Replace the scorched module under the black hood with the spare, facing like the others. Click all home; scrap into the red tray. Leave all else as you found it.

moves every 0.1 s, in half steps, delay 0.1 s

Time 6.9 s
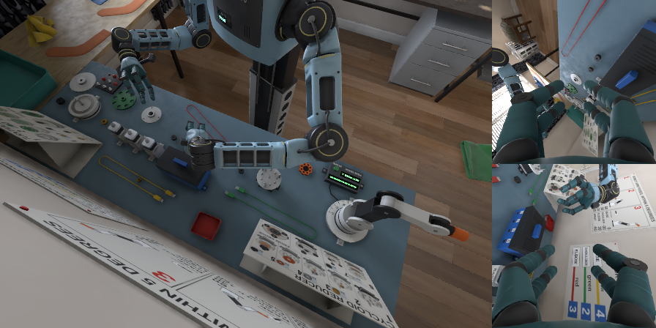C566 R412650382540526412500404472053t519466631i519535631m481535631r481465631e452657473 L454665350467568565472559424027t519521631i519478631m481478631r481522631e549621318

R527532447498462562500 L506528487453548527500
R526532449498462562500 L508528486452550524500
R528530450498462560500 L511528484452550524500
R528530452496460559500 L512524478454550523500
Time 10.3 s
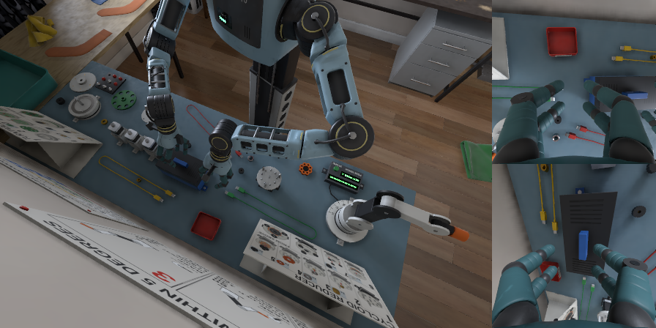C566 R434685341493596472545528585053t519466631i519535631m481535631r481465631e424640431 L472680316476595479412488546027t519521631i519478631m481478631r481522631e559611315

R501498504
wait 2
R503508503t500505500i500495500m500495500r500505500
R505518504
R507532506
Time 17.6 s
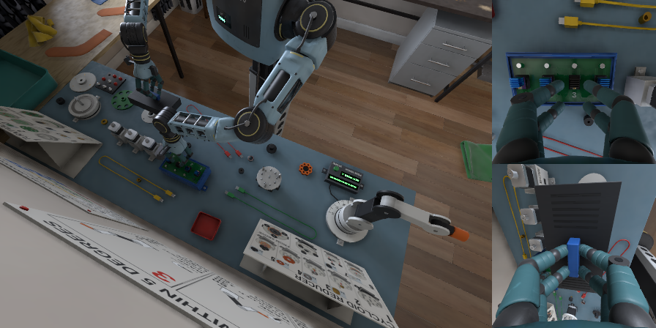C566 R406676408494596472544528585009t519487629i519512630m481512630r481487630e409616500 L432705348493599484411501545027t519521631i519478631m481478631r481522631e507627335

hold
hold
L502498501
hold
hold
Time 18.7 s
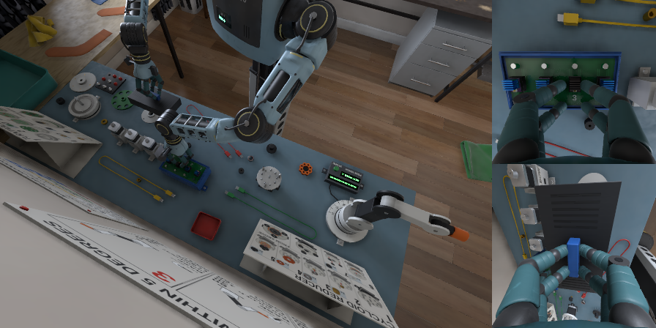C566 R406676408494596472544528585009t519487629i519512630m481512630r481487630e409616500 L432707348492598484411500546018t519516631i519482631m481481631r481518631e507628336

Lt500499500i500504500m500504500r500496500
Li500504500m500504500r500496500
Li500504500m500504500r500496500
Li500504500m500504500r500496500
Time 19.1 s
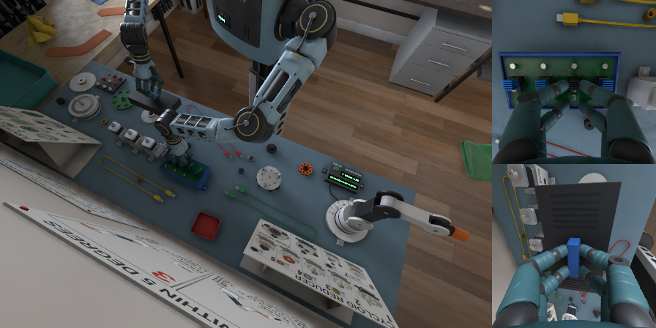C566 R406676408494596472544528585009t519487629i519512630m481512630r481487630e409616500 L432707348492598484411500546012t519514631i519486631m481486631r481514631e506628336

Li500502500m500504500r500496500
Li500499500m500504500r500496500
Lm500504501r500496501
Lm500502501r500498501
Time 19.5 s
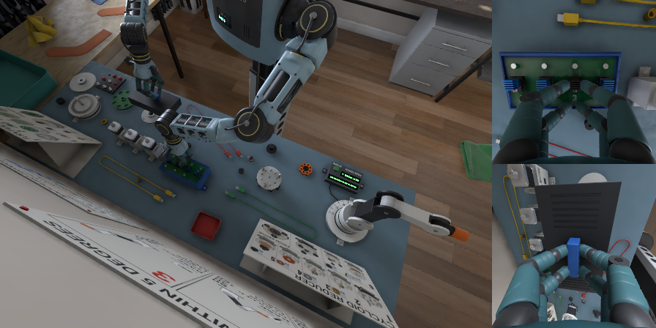C566 R406676408494596472544528585009t519487629i519512630m481512630r481487630e409616500 L432707348492598484411500546012t519515632i519487631m481490631r481510631e507628336

Lt500485493i500521490m500518490r500482490
Lt500473484i500539474m500534473r500466473
Lt500465475i500547458m500542457r500458457
Lt500466477i500545459m500540460r500460460
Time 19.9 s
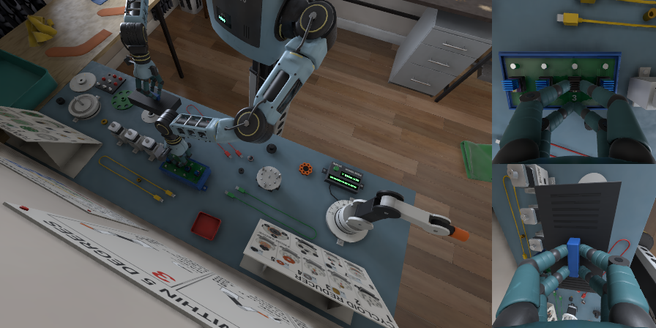C566 R406676408494596472544528585009t519487629i519512630m481512630r481487630e409616500 L432707348492598484411500546008t519513630i519489630m481495630r481505630e507628336

L504486501i500545459
L504474499t500468478
Ri500456459m500455459 L502452499
L506434493499500504500
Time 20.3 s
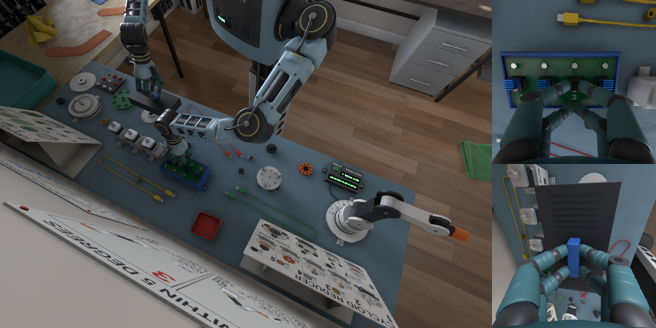C566 R406676408494596472544527585009t519487629i519512630m481512630r481487630e409616500 L432706347492599485411500546006t519512630i519489630m481496629r481504629e507628335

L519436468499500510500
L532442436501500521500
L546456409499498525500
L552468394498498524500
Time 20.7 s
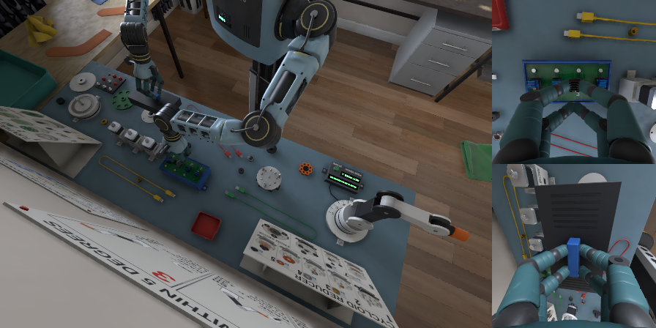C566 R406676408494596472544528585009t519487629i519512630m481512630r481487630e409616500 L434695343486598484411495546006t519512629i519489630m481496629r481504629e513624327

L555482391497498520500
L553490388496498514500
L553496388494496507500
L551500388493496502500t500468479i500546458
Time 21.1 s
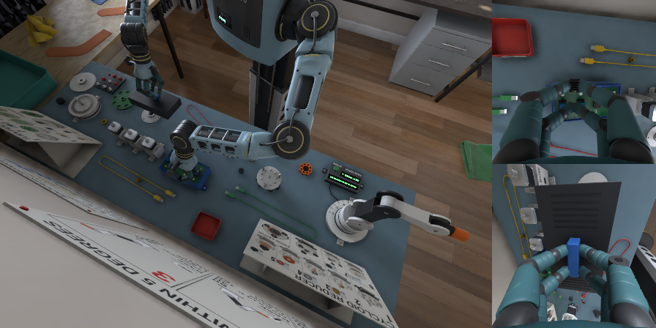C566 R406676408494596472544528585009t519487629i519512630m481512630r481487630e409616500 L443690323474595482412484545006t519512629i519489630m481496629r481504629e531620318

L551506390492496500500
L550512391490494497500
L549532397488494492500
L544552406484492489500
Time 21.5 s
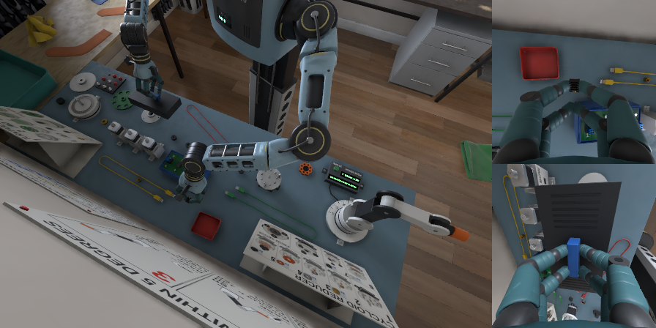C566 R406676408494596472544528585009t519487629i519512630m481512630r481487630e409616500 L452691303474594478411485543006t519512629i519489630m481496629r481504629e540617316

L538570421482492489500
L532576434482494489500
L526566449484496491500
L518550465488496492500
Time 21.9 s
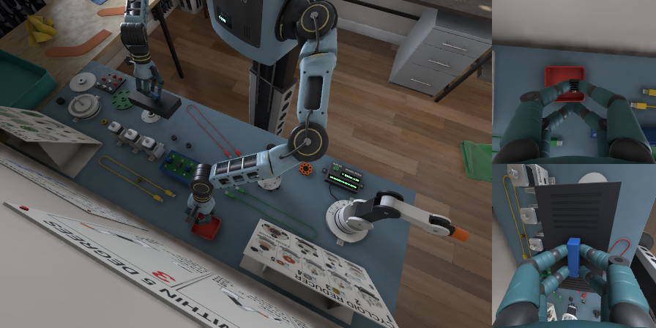C566 R406676408494596472544528585009t519487629i519512630m481512630r481487630e409616500 L459702287481593468408495540006t519511629i519489630m481496629r481504629e538620317

L511528482
hold
hold
hold
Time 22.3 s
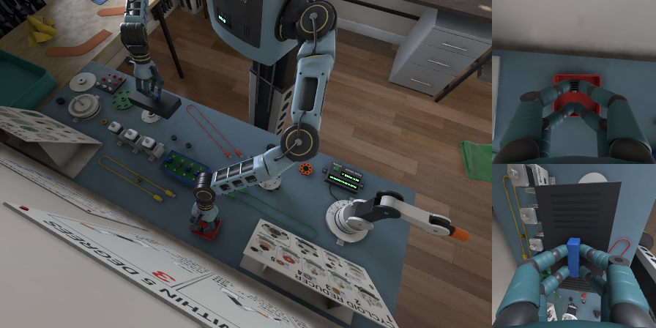C566 R406676408494596472544528585009t519487629i519512630m481512630r481487630e409616500 L461709282485592463408500538006t519511629i519489630m481496629r481504629e535622319

hold
Lt500469480i500546457
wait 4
Rt500529483i500456458m500455458 L499498502
hold
hold
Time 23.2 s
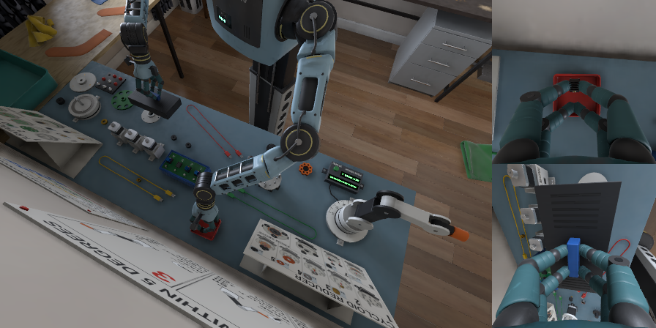C566 R406676408494596472544528585009t519487629i519512630m481512630r481487630e409616500 L461709282485592463408500539006t519512629i519489630m481496629r481504629e535622319

hold
L499514504499502502500
L495532505
L495546505
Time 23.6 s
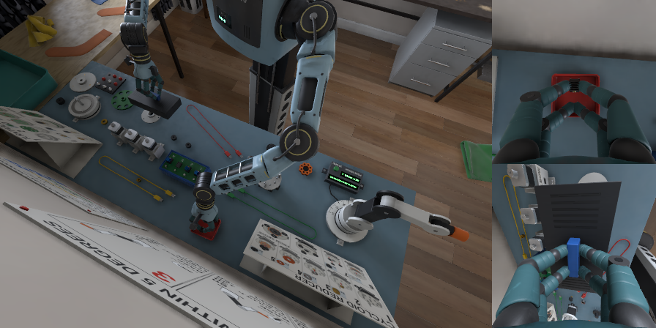C566 R406676408494596472544528585009t519487629i519512630m481512630r481487630e409616500 L460711282484591463408500539006t519512629i519489630m481496629r481504629e535623319

L496548505
L501540502
L503530503
L501516502
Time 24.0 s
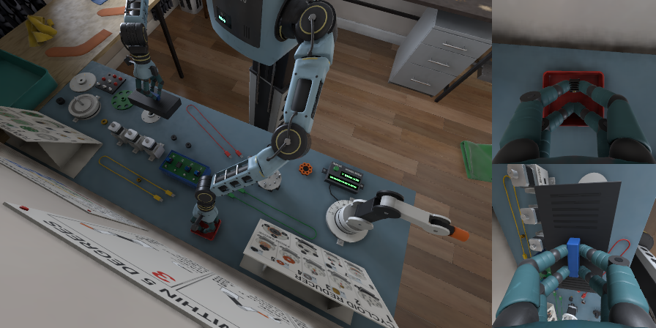C566 R406676408494596472544528585009t519487629i519512630m481512630r481487630e409616500 L460719283484591463408500539006t519512629i519489630m481496629r481504629e531627322

Li500546455
L502500501
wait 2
L502498501t500483492i500529483m500524484r500476484
L502496501t500499500i500499500m500501500r500501500
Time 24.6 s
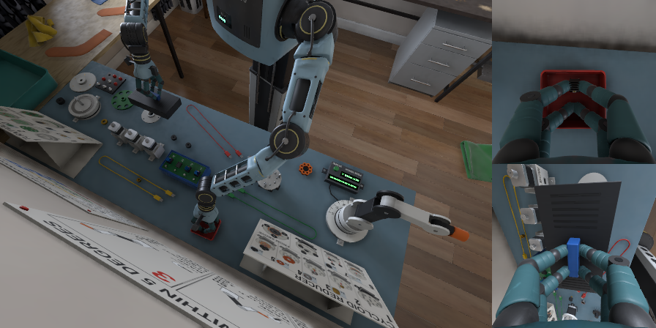C566 R406676408494596472544528585009t519487629i519512630m481512630r481487630e409616500 L460720283484591463408500539006t519512629i519489630m481496629r481504629e530628323

Lt500502500i500498500m500498500r500502500
L502490501t500504500i500496500m500496500r500504500
L502476501t500511500i500491499m500486500r500513500
L502456501t500513501i500490500m500486501r500514501
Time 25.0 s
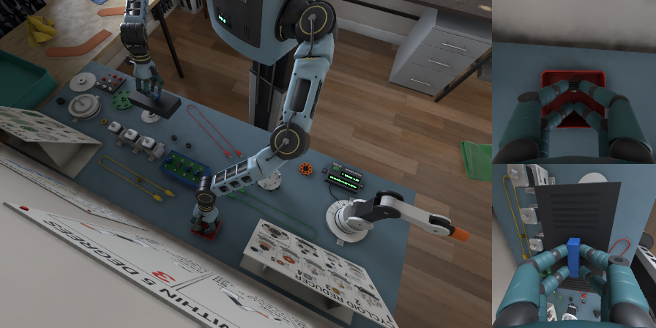C566 R406676408494596472544528585009t519487629i519512630m481512630r481487630e409616500 L460719283484591463408500539014t519515630i519485631m481492630r481508630e530627323

L505432505501498502500t500507501i500492500m500487501
L505412512505494505500t500501501i500497501r500507501
L510394524510484509500i500499500
L512384532515476512500r500502500
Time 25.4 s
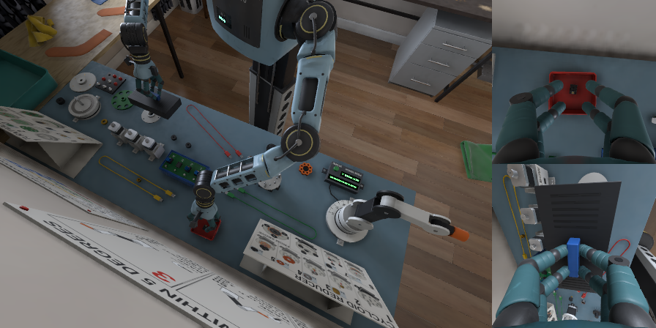C566 R406676408494596472544528585009t519487629i519512630m481512630r481487630e409616500 L460707284483591463407497537031t519524631i519477631m481479631r481521631e536623319

L516378540519470515500m500499500e556450476
L517378544520468518500r500501500
L517380550522468518500
L519388559522466518500
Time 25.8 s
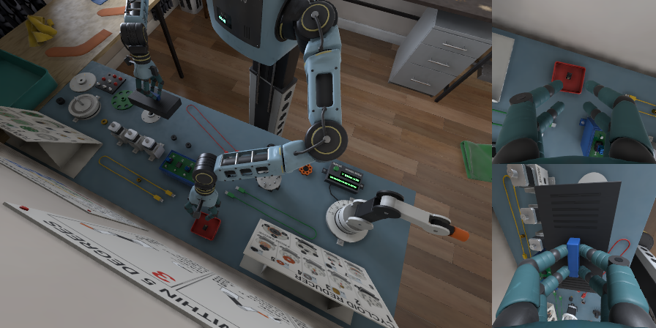C566 R406676408494596472544528585009t519487629i519512630m481512630r481487630e409616500 L462685291479593470403484519030t519523631i519477631m481478631r481522631e547614315

L526414580521466516500
Rt500529484i500456457 L532446602521464514500
L538474618520464512500
L539490625518464509500
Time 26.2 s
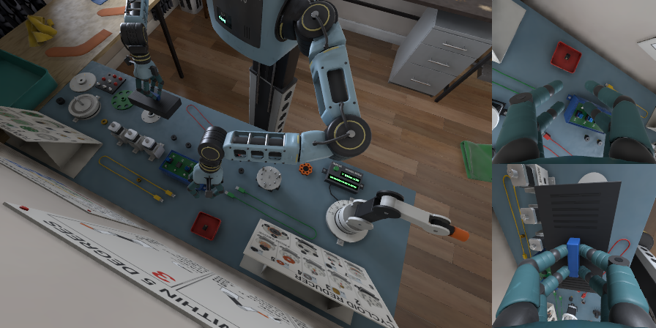C566 R406676408494596472544527585009t519487629i519512630m481512630r481487630e409616500 L467671306475594476404473495030t519523631i519477631m481477631r481522631e556609314

L540500627516466509500
L538506626516466511500
L539516625516466511500
L537524616514468510500e501528511
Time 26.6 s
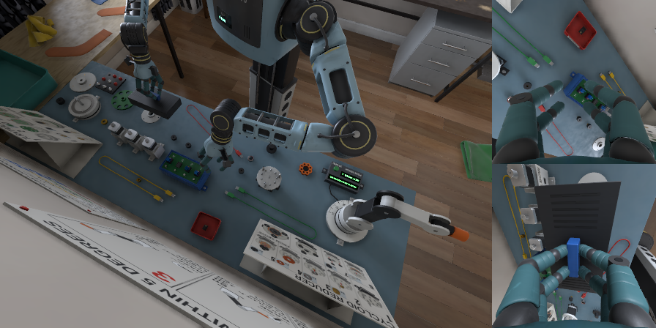C566 R406676408494596472544527585009t519487629i519512630m481512630r481487630e409616500 L474671328473594479409468472030t519523631i519477631m481477631r481522631e560611316

L528526595512474509500e497526510
L521520568509482506500
L512514541505490504500
hold
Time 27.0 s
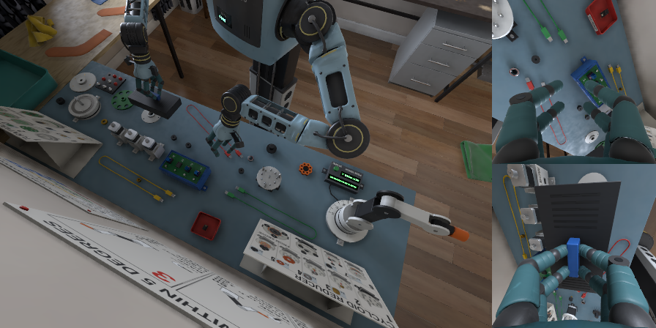C566 R406676408494596472544528585009t519487629i519512630m481512630r481487630e409616500 L478675344471594480417465457030t519523631i519477631m481477631r481522631e561616317

hold
hold
hold
B498504503
B495511509
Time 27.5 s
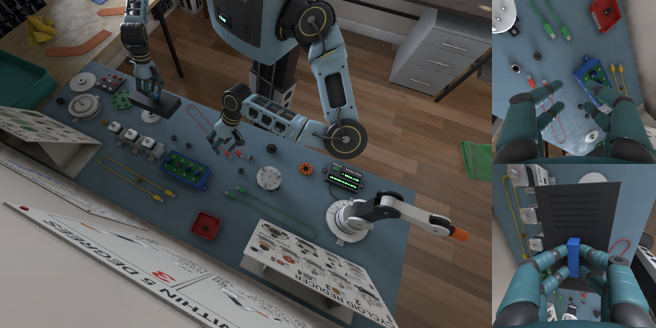C566 R406676408494596472544528585009t519487629i519512630m481512630r481487630e409616500 L479675345471594481417466456030t519523631i519477631m481477631r481522631e560617318

L506498500 B491519515
B487527521
B484534527
B481540532
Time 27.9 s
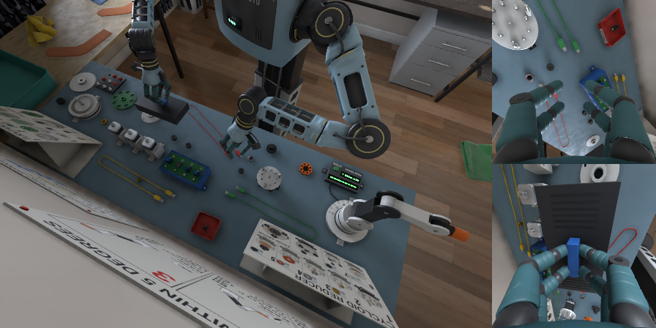C566 R418676399496596472539528588009t519487629i519512630m481512630r481487630e414616492 L493675340473594479419466452030t519523631i519477631m481477631r481522631e574617317

B478546536
B475551540
B473555544
B471558547
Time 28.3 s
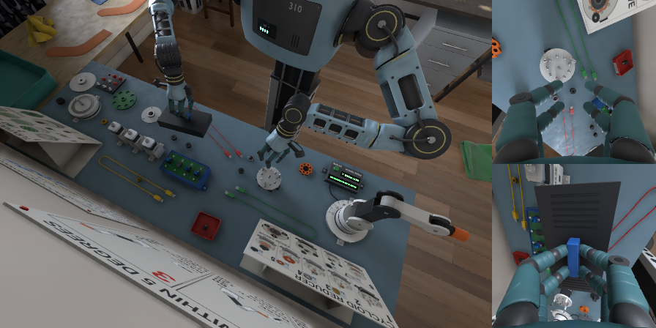C566 R444676381499596472529527592009t519487629i519512630m481512630r481487630e429616474 L526675331475594476426466443030t519523631i519477631m481477631r481522631e607617317

B470560548
B469561549
B469562550
B469561549
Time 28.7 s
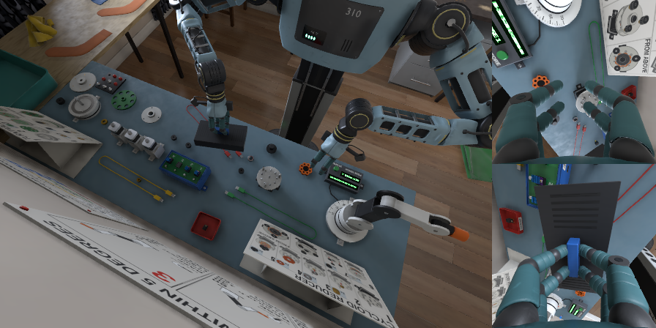C566 R482676362503596472515527595009t519487629i519512630m481512630r481487630e452616453 L570675326479594473435466432030t519523631i519477631m481477631r481522631e651617324

B471559547
B472556545
B474553542
B476548538
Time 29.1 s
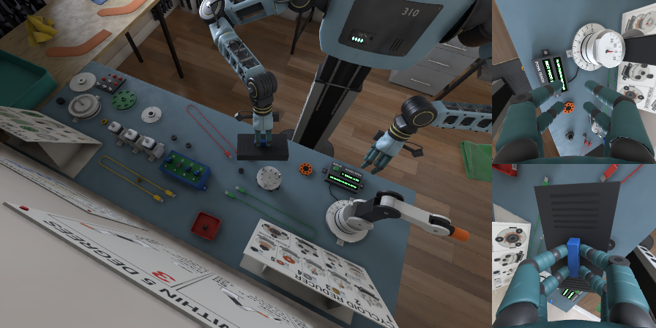C566 R520676350507596473501527596009t519487629i519512630m481512630r481487630e478616435 L613675326483594470445465424030t519523631i519477631m481477631r481522631e693617337

B479543534
B482537530
B486530524
B490522518
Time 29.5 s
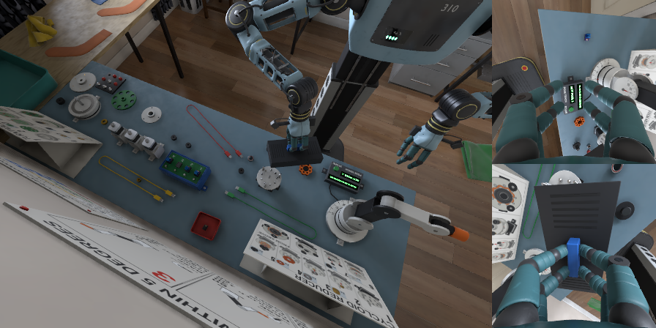C566 R548676345510596473492527596009t519487629i519512630m481512630r481487630e499616425 L643675331486594468453465419030t519523631i519477631m481477631r481522631e723617350

B493515512
B497507506
hold
hold
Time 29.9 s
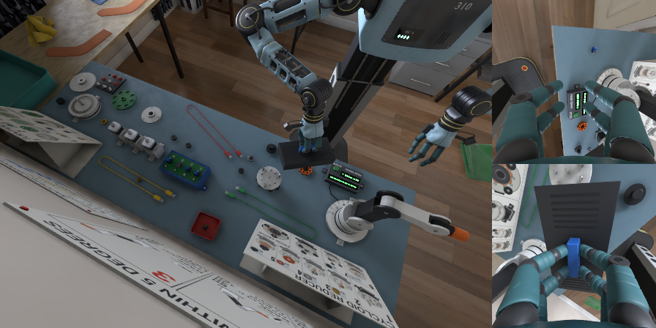C566 R556676344511596474489528595009t519487629i519512630m481512630r481487630e507616421 L651675333487594468456465417030t519523631i519477631m481477631r481522631e733617355

hold
hold
hold
hold
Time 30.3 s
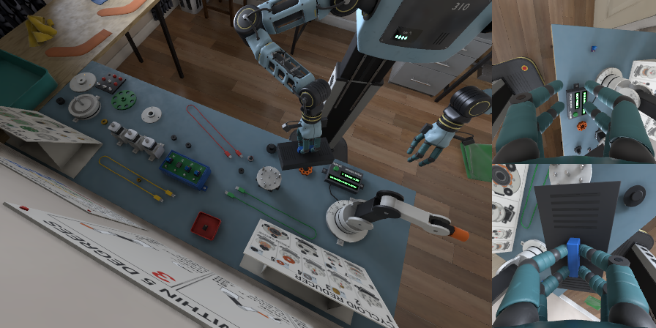C566 R555676344511596474489528595009t519487629i519512630m481512630r481487630e506616421 L650675332487594468456466417030t519523631i519477631m481477631r481522631e733617355

Rt500529484i500456456m500455457
hold
hold
hold
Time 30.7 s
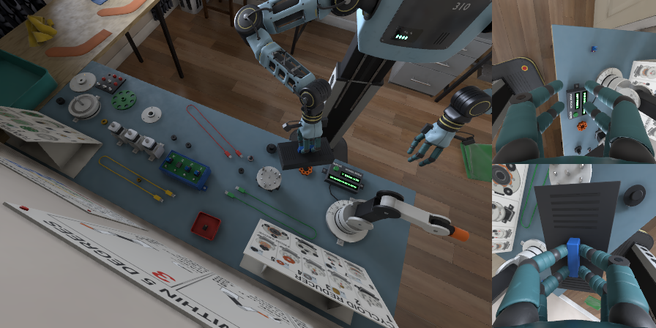C566 R555676344511596474489528595009t519487629i519512630m481512630r481487630e506616421 L650675332487594468456466417030t519523631i519477631m481477631r481522631e733617355

L498506485503500497500
L495514464508500494500
L487526432513502489500
L484536407518502486500
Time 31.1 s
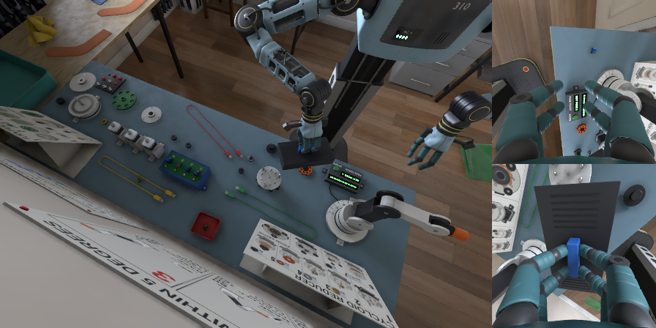C566 R556676344511596474489528595009t519487629i519512630m481512630r481487630e506616421 L650677328490595471455469416030t519523631i519477631m481477631r481522631e732618354

L481542389521502483500
L480546385524502482500
L481554387521502483500
L481564395519502484500
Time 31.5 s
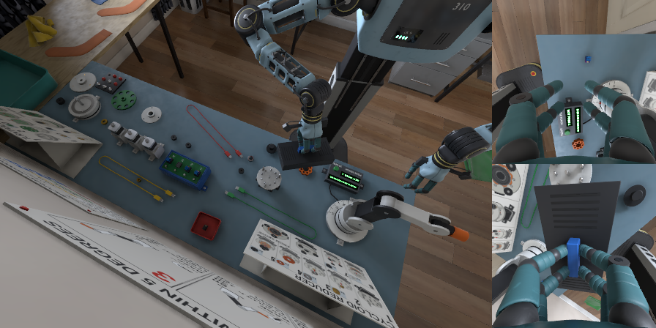C566 R555676344511596474489528595009t519487629i519512630m481512630r481487630e506616421 L646686309500599485451487414030t519523631i519477631m481477631r481522631e720620345

L485582417514500487500
L491594442511500491500
L496586468
L500566485
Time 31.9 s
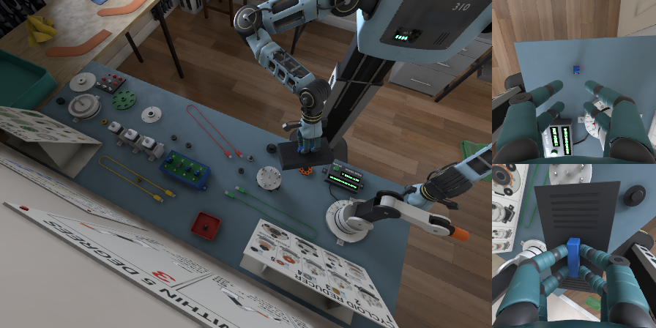C566 R555676344511596474489528595009t519487629i519512630m481512630r481487630e506616421 L644701294508600496450500413030t519523631i519477631m481477631r481523631e702624339

L503538497
L504518501
hold
hold
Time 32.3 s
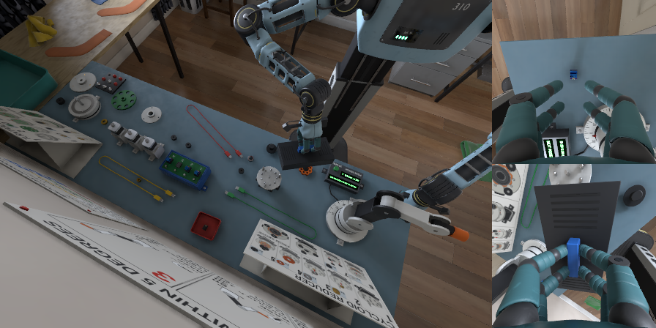C566 R555676344511596474489528595009t519487629i519512630m481512630r481487630e506616421 L644707293508600495450500413030t519523631i519477631m481477631r481523631e697627340

hold
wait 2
L504514501501502498500
L506532502
L504552501
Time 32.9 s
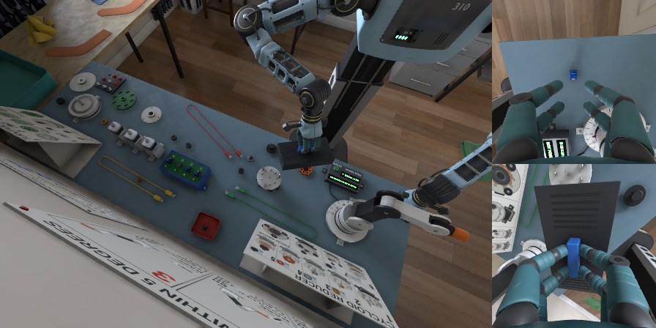C566 R555676344511596474489528595009t519487629i519512630m481512630r481487630e506616421 L644708293508600495450500413030t519523631i519477631m481477631r481523631e696627340

L504560501
L502554501
L503540503
L503522503498500499500
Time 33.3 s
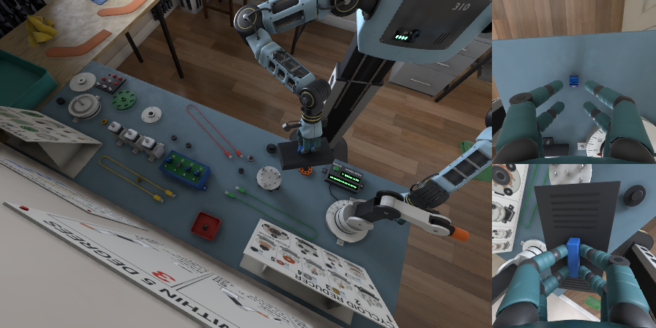C566 R555676344511596474489528595009t519487629i519512630m481512630r481487630e506616421 L644718293509600496450501414030t519523631i519477631m481477631r481523631e691630342

hold
hold
hold
hold
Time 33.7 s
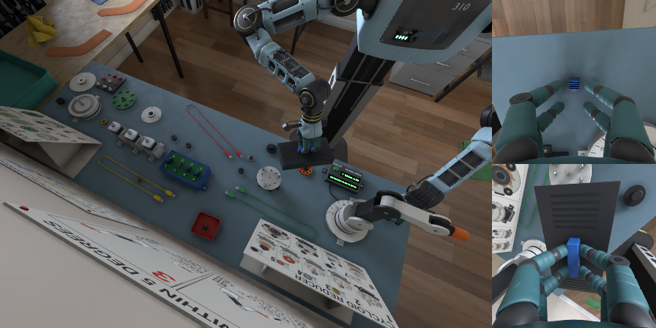C566 R555676344511596474489528595009t519487629i519512630m481512630r481487630e506616421 L644721293509599495450500414030t519523631i519477631m481477631r481523631e690631342

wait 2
Lt500495500i500504500m500504500r500496500
hold
Lt500495500i500504500r500496500
Rt500528485i500456455 Lt500495499i500504500m500504500r500496500
Lt500495499i500504500m500504500r500496500
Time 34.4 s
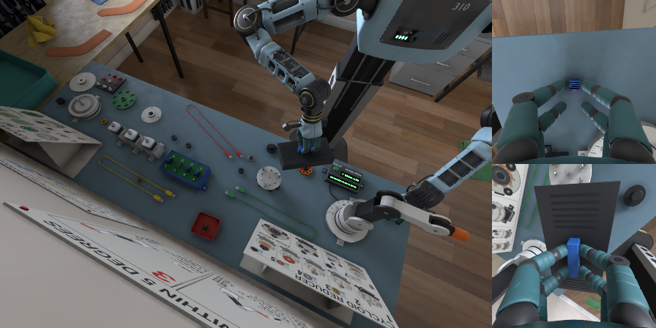C566 R555676344511596474489528595009t519487629i519512630m481512630r481487630e506616421 L644721293509599495450500414021t519518631i519480631m481481631r481519631e690631342

Lt500495500i500504500r500496500
Lt500496500i500504500m500504500r500496500
Lt500496500i500504500m500504500r500496500
Lt500501500i500504500r500496500
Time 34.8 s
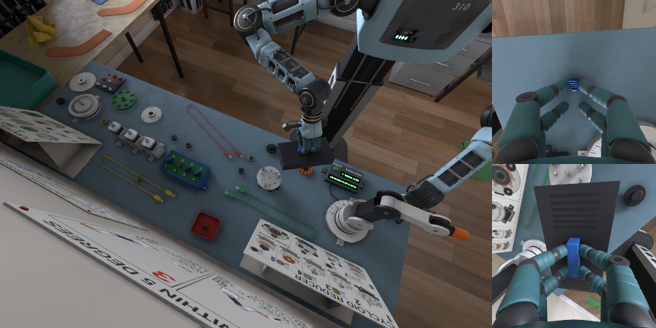C566 R555676344511596474489528595009t518486630i519512630m481512630r481487630e506616421 L644721293509599495450500414012t519513631i519484631m481485631r481515631e690631342

Lt500501500i500499500m500504500r500496500
Lm500504500r500496500
Lr500496500
Lm500504500r500501500
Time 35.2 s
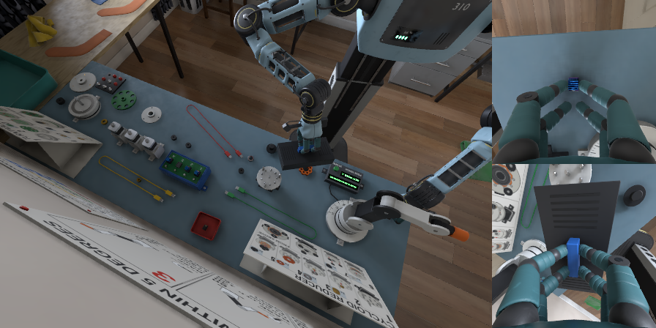C566 R555676344511596474489528595009t518486630i519512630m481512630r481487630e506616421 L644721293509599495450500414013t519514631i519484631m481489631r481510631e690631342

Lm500504500
Lm500504500
Lm500504500
Lt500493497i500511496m500509496r500489496
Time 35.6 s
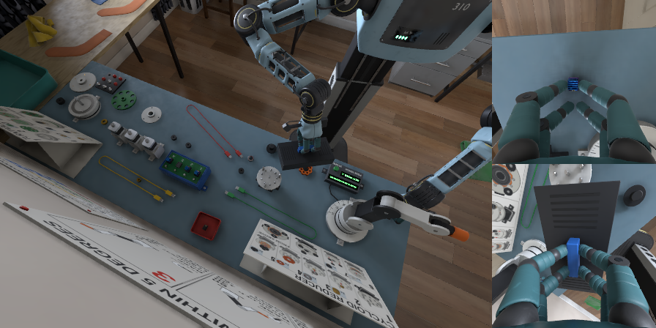C566 R555676344511596474489528595009t518486630i519512630m481512630r481487630e506616421 L644721293509599495450500414014t519514631i519483631m481493631r481511631e690631342

Lt500479489i500531483m500527481r500469482
Lt500500501i500499501m500500501r500497501
Lt500503501r500498501
Li500498501m500499502
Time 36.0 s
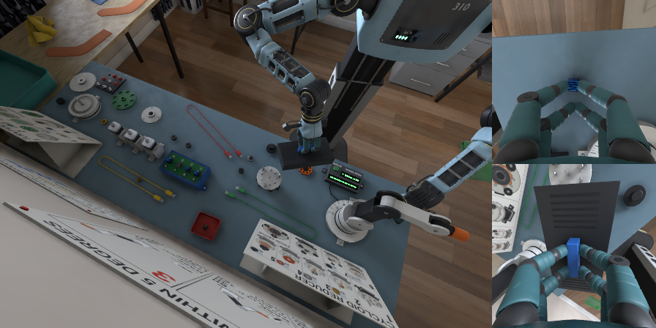C566 R555676344511596474489528595009t518486630i519512630m481512630r481487630e506616421 L644721293509599495450500414010t519512631i519486631m481496630r481508631e690631342

Lt500494498i500509497m500508496r500491496
Lt500479490i500530484m500528481r500472482
Lt500469480i500544466m500541462r500459463
L502490501t500467476i500546459m500543455r500456456
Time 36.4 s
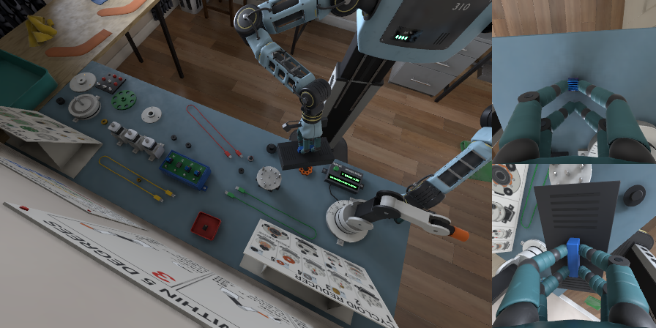C566 R555676344511596474489528595009t518486630i519512630m481512630r481487630e506616421 L644721293509599495450500414008t519511630i519487631m481496630r481506630e690631342

L502476501t500469477m500543456r500457457
L501454502t500470479
L503434505500502500500
L508416517496510501500
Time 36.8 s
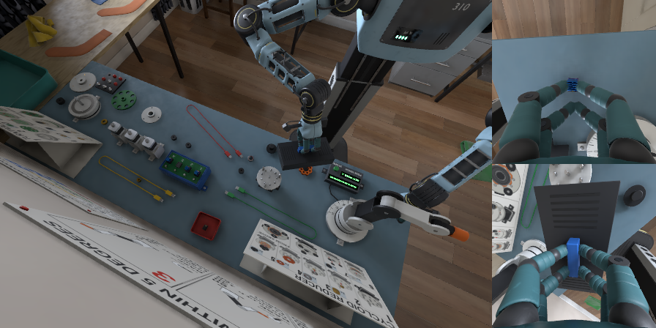C566 R555676344511596474489528595009t518486630i519512630m481512630r481487630e506616421 L644716293509599495450500414006t519509629i519486631m481497630r481506630e692630341

L514404533493522504500
L521396545488530505500
L523392554486536506500
L524392556486538506500
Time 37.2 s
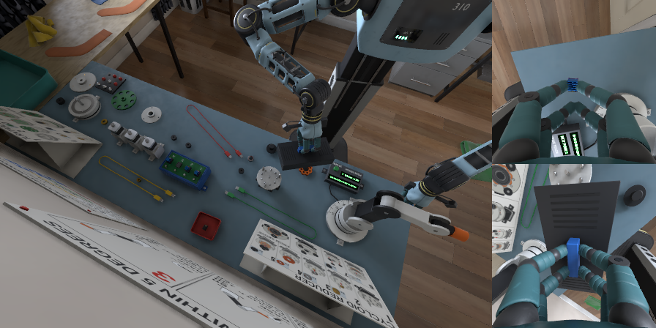C566 R555676344511596474489528595009t518486630i519512630m481512630r481487630e506616421 L646699298506599487438493422006t519509629i519486631m481497630r481506630e706624341

L524392556486540505500
L524392556486540505500
L522392556486538505500t500471480i500547458
L513398559488540507500
